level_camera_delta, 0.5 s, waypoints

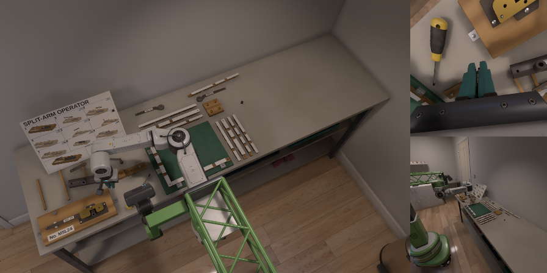R -377 1504 613, 0 100 0, -100 0 -8, 7. Base. Camera 2460, 3 86 50, 100 -4 0

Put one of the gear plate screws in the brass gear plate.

R453520415500467500493 B500500500
